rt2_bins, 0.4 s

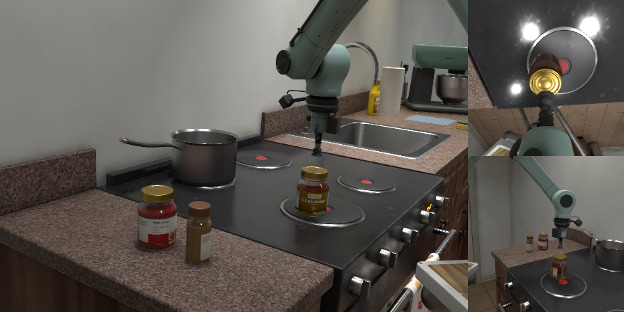R 420 -578 141, 0 0 -100, -59 -81 0, 40. Camera 799 441 411, -18 -95 -25, -98 17 5

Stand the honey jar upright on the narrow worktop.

0 128 128 100 128 128 128 255
